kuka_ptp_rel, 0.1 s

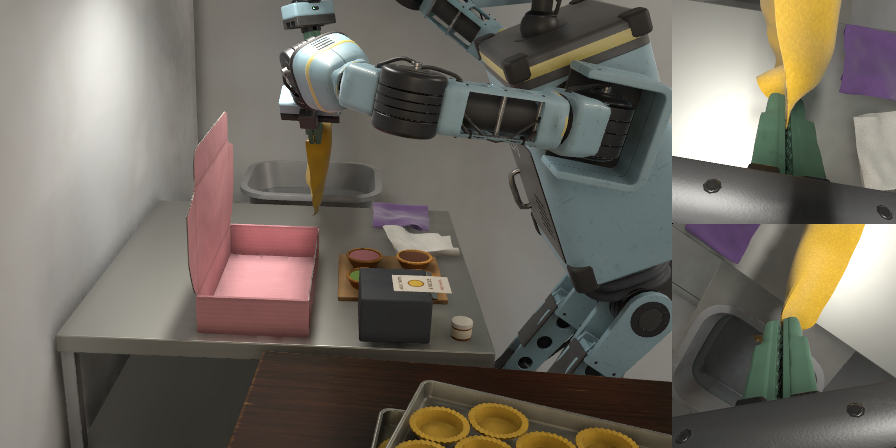R joints 152 31 -117 73 137 -98 -97, 517 -202 339, -20 17 -97, 70 71 -2, 2. L joints 123 26 -93 90 122 -60 -39, 510 -20 217, -8 -61 -79, -99 12 0, 2. Torso joints 434. Base. Camera 460 1450 580, 0 -94 -35, -100 -1 3

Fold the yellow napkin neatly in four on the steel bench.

R: PTP_REL {A1 -0.73, A2 0.53, A3 1.29, A4 0.44, A5 -1.52, A6 0.52, A7 3.23}
R: GRIP(4.7)
L: PTP_REL {A1 1.12, A2 -0.31, A3 -0.25, A4 -1.03, A5 0.00, A6 -1.65, A7 0.61}
L: GRIP(0.0)
